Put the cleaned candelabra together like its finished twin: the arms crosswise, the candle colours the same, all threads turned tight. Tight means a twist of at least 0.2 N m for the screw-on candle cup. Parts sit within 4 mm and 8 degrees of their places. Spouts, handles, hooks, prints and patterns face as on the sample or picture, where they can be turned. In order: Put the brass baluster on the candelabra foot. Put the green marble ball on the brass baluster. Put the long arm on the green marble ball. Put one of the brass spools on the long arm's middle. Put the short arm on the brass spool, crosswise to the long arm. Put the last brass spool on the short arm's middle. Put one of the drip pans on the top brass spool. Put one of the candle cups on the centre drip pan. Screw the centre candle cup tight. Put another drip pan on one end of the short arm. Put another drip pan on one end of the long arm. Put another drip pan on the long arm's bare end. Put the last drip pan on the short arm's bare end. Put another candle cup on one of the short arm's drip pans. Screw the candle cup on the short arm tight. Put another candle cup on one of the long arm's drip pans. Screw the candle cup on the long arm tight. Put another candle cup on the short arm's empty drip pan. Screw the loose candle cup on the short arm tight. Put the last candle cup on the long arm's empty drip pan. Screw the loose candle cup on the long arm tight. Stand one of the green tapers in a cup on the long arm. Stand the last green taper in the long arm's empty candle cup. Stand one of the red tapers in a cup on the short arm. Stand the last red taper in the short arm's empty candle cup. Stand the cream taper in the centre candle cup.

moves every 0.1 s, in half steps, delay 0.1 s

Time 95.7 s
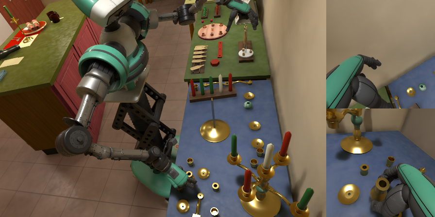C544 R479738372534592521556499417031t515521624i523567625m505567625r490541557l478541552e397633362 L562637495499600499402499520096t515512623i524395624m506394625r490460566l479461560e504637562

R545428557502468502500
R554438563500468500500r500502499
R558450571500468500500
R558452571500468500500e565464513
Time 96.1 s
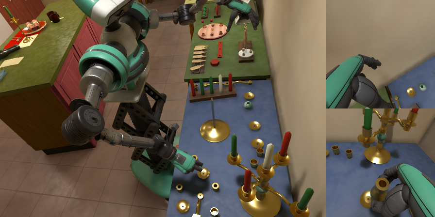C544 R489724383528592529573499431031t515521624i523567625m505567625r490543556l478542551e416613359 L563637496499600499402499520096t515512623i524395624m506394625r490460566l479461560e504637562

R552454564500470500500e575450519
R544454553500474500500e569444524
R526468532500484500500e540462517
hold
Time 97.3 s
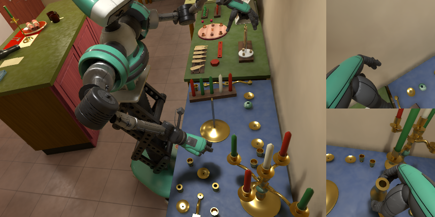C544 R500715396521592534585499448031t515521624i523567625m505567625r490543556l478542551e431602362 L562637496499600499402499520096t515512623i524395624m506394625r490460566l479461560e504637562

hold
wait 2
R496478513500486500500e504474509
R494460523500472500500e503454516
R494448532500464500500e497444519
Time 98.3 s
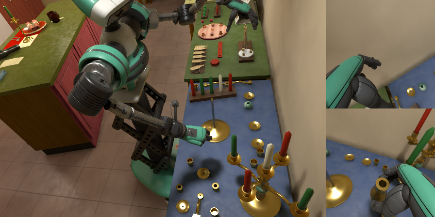C544 R499704403511592539596500474031t515521624i523567625m505567625r490543556l478542551e430590366 L562637496499600499402499520096t515512623i524395624m506394625r490460566l479461560e504637562

R494448532502462500500
R492448532500464500500
R492446532500464500500
R494446534500462500500
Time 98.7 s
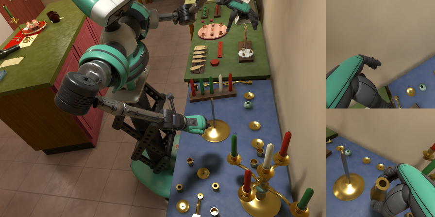C544 R497694410500591541600500499030t516521624i523567625m505567625r490543556l478542551e421588366 L562637495499600499402499520096t515512623i524395624m506394625r490460566l479461560e504637562

R496450531500464500500
R498466521500476500500
hold
hold
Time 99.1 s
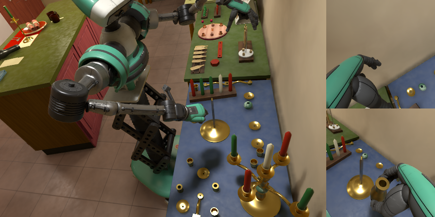C544 R496685416491592539598500522030t516521624i523567625m505567625r490543556l478542551e414592364 L562637496499600499402499520096t515512623i524395624m506394625r490460566l479461560e504637562

hold
hold
R500496500
R500492502e493514497
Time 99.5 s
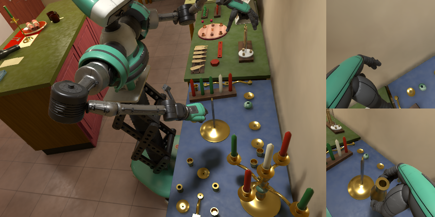C544 R496685416491591540597500523030t516521624i523567625m505567625r490543556l478542551e414592363 L562637496499600499402499520096t515512623i524395624m506394625r490460566l479461560e504637562

R501490506502498500500e489520494
R501490508e488530492
R501492508500496500500e481542487
R504492511500496500500e479562484
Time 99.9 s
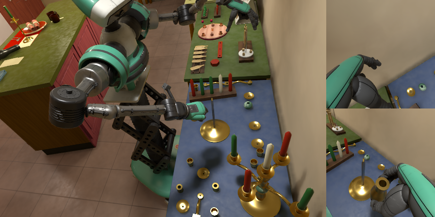C544 R496683417490591540597500524030t516521624i523567625m505567625r490543556l478542551e412596362 L562637496499600499402499520096t515512623i524395624m506394625r490460566l479461560e504637562

R506492513500496500500e474580482
R506494513500496500500e479594487
R509496515500496498500e484600491
R514496524500496498500e493606497
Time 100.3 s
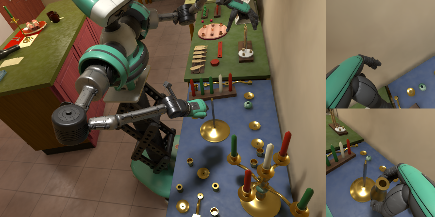C544 R497683420489591540596500527030t516521624i523567625m505567625r490543556l478542551e407611359 L562637496499600499402499520096t515512623i524395624m506394625r490460566l479461560e504637562

R525494534500494498500e515606503
R530498543
R542488549500494498500
R544488551
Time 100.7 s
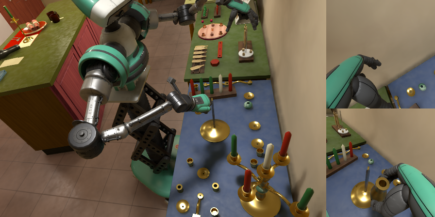C544 R503682427488591540595499531030t516521624i523567625m505567625r490543556l478542551e410632360 L562637496499600499402499520096t515512623i524395624m506394625r490460566l479461560e504637562

R546484553
R546478553e566574537
R542474551500502498500t502529491m501487495e564564541
R539472548e560552540
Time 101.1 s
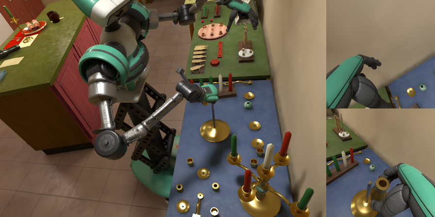C544 R512680438487591539595499532030t516521624i523567625m505567625r490543556l478542551e422650366 L562637496499600499402499520096t515512623i524395624m506394625r490460566l479461560e504637562

R534472543502504498500e553536535
R527476536e544526529
R519480525e532516521
R511486516500502500500e521510514
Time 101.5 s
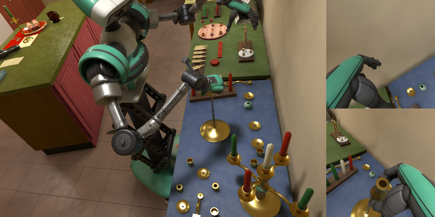C544 R519675446489591540595498530031t516521624i524567625m507567625r490543556l478542551e433658373 L562637496499600499402499520096t515512623i524395624m506394625r490460566l479461560e504637562

hold
hold
hold
hold
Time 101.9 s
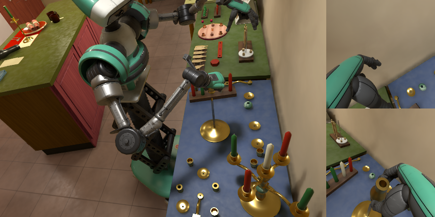C544 R520674447489591540596498530031t516521624i524567625m507567625r490543556l478542551e436660375 L562637496499600499402499520096t515512623i524395624m506394625r490460566l479461560e504637562

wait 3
R496496499
hold
hold
Rt504529492
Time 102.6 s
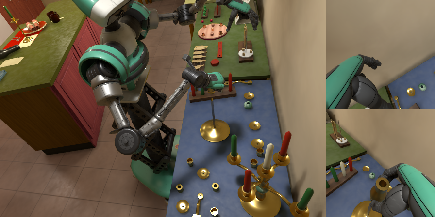C544 R520674447489591540596498530031t516521624i524567625m507567625r490543556l478542551e436660375 L562637496499600499402499520096t515512623i524395624m506394625r490460566l479461560e504637562

R500498502
hold
R499512504
R499528508498498498500
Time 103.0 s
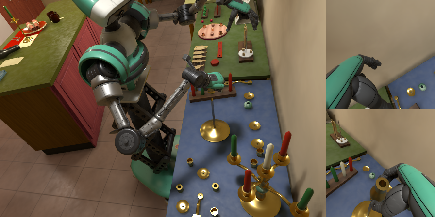C544 R520674447489591540595498530031t516521624i524567625m507567625r490543556l478542551e436660375 L562637496499600499402499520096t515512623i524395624m506394625r490460566l479461560e504637562

R499542508
R499544506500498498500
R498540502
R498532500
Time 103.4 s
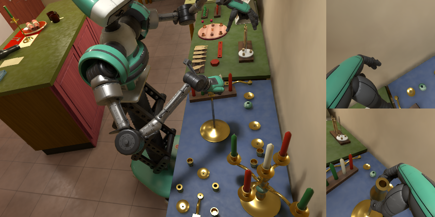C544 R520681449489591539595498531031t517521624i524567625m507567625r490543556l478542551e434662376 L562637496499600499402499520096t515512623i524395624m506394625r490460566l479461560e504637562

R500536500
R500548500
R500566500
R500580498
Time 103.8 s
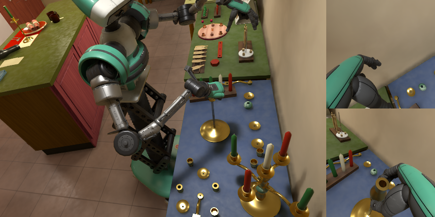C544 R519690449489591539595498531031t517521624i524567625m507567625r490543556l478542551e432664377 L562637496499600499402499520096t515512623i524395624m506394625r490460566l479461560e504637562

R502590500
R502590500
R502590500
R502592500
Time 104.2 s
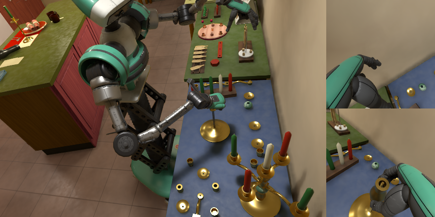C544 R519707449489591539595498531031t517520625i524566625m507566625r490543556l478542551e428668379 L562637495499600499402499520096t515512623i524395624m506394625r490460566l479461560e504637562

R502592500
R502590500
R502588500
R502582500
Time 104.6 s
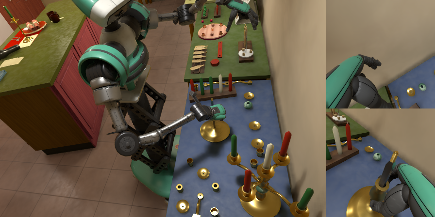C544 R519726449489591539595498531031t518520625i524566625m507566625r490543556l478542551e427673384 L562637496499600499402499520096t515512623i524395624m506394625r490460566l479461560e504637562

R502566498
R502548498
R502526498
R502508500500502500500
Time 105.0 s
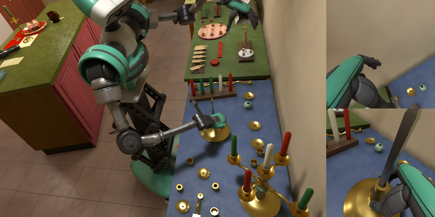C544 R519741449489591539595498531031t518520625i524566625m507566625r490543556l478542551e427676388 L562637496499600499402499520096t515512623i524395624m506394625r490460566l479461560e504637562

Rt501531491m499489496
hold
hold
R502500500t500519496i499491498m500493498
R500498502t500503500i500499500m500499500
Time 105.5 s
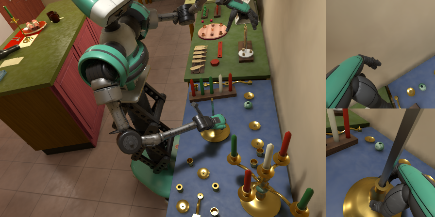C544 R519742449490591539595498531031t518520625i524566625m507565625r490543556l478542551e427677388 L562637496499600499402499520096t515512623i524395624m506394625r490460566l479461560e504637562

Rt500499500i500501500m500501500
R500494500t500499500i500502500m500502500
R500482500t500499500i500502500m500502500
R500464498498500498500t500499500i500503500m500503500
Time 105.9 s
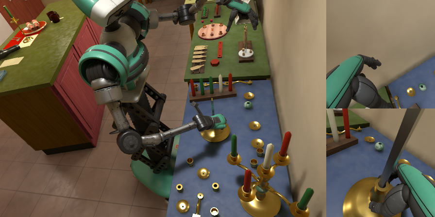C544 R519741449490591539595498531036t518517625i524568625m507567625r490543556l478542551e427677388 L562637496499600499402499520096t515512623i524395624m506394625r490460566l479461560e504637562

R500440488491500497500t499495499i500508500m500509500r500498502l500499502
R500420476483500497500t498492499i500512500m500513500r500497504
R498406466479500494500t498495499r500498507l501498505
R494398465477500494500t498499500i500506500l500499504
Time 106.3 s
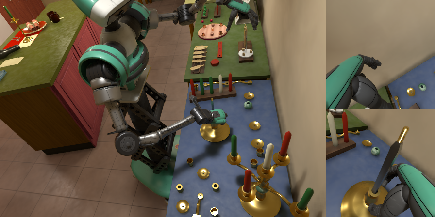C544 R520729446492594532595498531051t517511624i524578625m507578625r490541559l478541553e426674384 L562637496499600499402499520096t515512623i524395624m506394625r490460566l479461560e504637562

R490394465475500494500r500500503l500500503
R488392466475500494500r500500502l500500502
R486396466475498494500r500500502
R485398464477498494500r500500502
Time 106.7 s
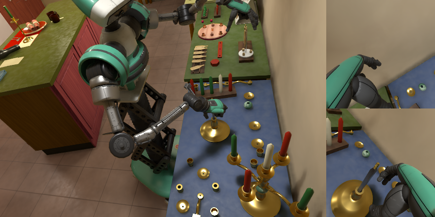C544 R518708438497599515595499530055t515511624i524581625m507581625r490541564l478540557e425666377 L562637496499600499402499520096t515512623i524395624m506394625r490460566l479461560e504637562

R484416466479500496500r500500502l501500501
R486438468481500495500
R491466481487500498500
Rl500499501
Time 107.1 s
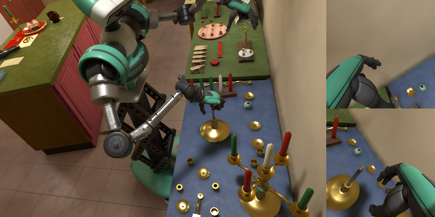C544 R515692430500600501595499531055t515511624i524581625m507581625r490541566l479540558e425658371 L562637496499600499402499520096t515512623i524395624m506394625r490460566l479461560e504637562

R500498500
hold
hold
R500504500 L500502500
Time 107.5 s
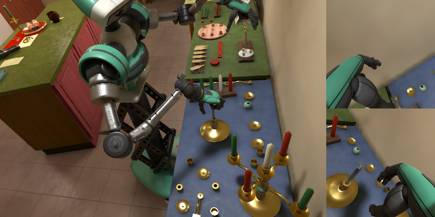C544 R515692430500600500595500531055t515512624i524581625m507581625r490540566l478539559e426658370 L562637496499600499402499520096t515512623i524395624m506394625r490460566l479461560e504637562

R500512500e502510498 L500512500e501520496
R498526500e502526498 L500526500e504538491
R500540500e502544500 L500542500e506558487
R502548500e500552500 L502550500e504562489
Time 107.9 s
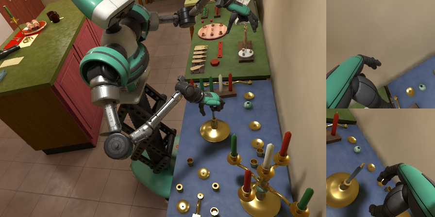C544 R515696430500600500595500531055t515511624i524581625m507581625r490540566l478539559e426660370 L562641496499600499402499520096t515512623i524395624m506394625r490460566l479461560e504640561

R502554500e500552502 L502556500e504564491
R498552500e500550500 L500550500e505558493
R498546502e502548500 L498544500e507554493
R498542500e504546497 L498542500e507552493
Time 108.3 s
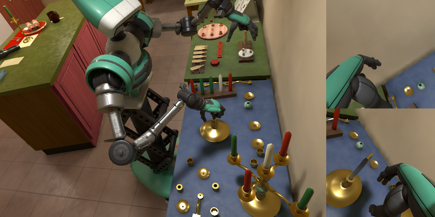C544 R515706430500600500595500531055t515512624i524581625m507581625r490540566l478539559e425670370 L562651496499600499402499520096t515512623i524395624m506394625r490460566l479461560e505653560

R500544500e504546497 L500546500e509554492
R500544500500500502500e504548497 L502546500500500502500e509554494
R500544500e506548497 L502544500e509554494
R500542500e506548497 L500542500e511554494
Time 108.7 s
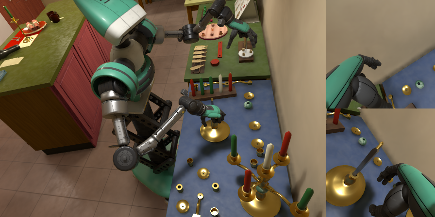C544 R515715430499600501595501531055t515512624i524581625m507581625r490540566l478539559e426679370 L563661496498600499402498520096t515512623i524395624m506394625r490460566l479461560e506664559

R500546500e503548495 L498544500e511558494
R500546500e504548497 L498544498e511558492
R500544500e503546495 L500544500e511556492
R500540500e503546495 L500540500e511554494
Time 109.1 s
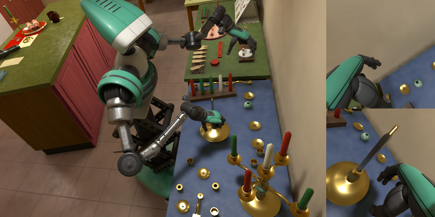C544 R515725430499600501595501531055t515512624i524581625m507581625r490540566l478539559e427689369 L562670495498600499402498520096t515512623i524395624m506394625r490460566l479461560e508676557

R500538500e505546495 L498538500e513554492
R500532500500500498500e505546495 L498532500e516552489
R500522500e507538495 L498522500500500498500e516542487
Re504522497 L498506500e510524488
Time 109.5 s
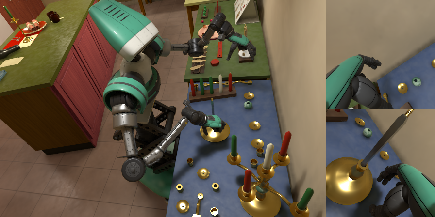C544 R515732430500600501595500531055t515512624i524581625m507581625r490540566l478539559e428698368 L562677496498600499402499520096t515512623i524395624m506394625r490460566l479461560e511686555

hold
hold
hold
hold
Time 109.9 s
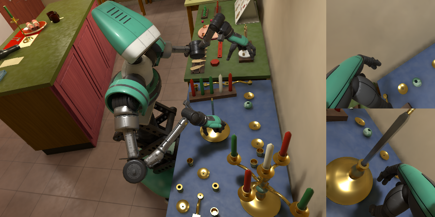C544 R515732430500600501595500531055t515512624i524581625m507581625r490540566l478539559e428701368 L562677496499600499402500520096t515512623i524395624m506394625r490460566l479461560e512689554

R500502500
R507492495t500496500i500505500m500505500
R519470482506500501500
R540454485511500504500
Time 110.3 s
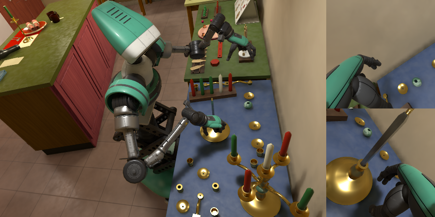C544 R516731429500600501595500531059t515510624i524584625m507584625r490540566l478539559e428701368 L562678496499600499402499520096t515512623i524395624m506394625r490460566l479461560e512689554

R564452507515500505500
R580464538517498505500
R584478560517498505500
R580488571517500505500
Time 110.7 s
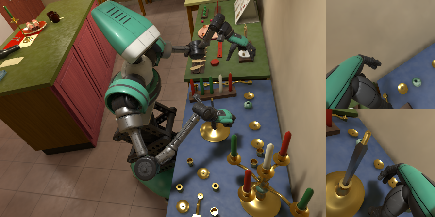C544 R529723433496599512595500532063t515508624i524586625m507586625r490540566l478539559e440704372 L562678496499600499402499520096t515512623i524395624m506394625r490460566l479461560e512689554

R575496576517500505500
R571502579517500505500
R572506580517500505500
R572508582517502505500
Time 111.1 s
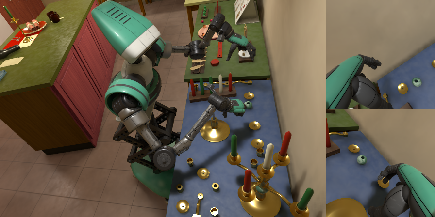C544 R544722448492597523595501532063t515508624i524586625m507586625r490540566l478539559e458708384 L562678496499600499402499520096t515512623i524395624m506394625r490460566l479461560e512689554

R572512582517502505500 L500500500
R570516581517502505500
R568522581517500505500
R567532579519500503500
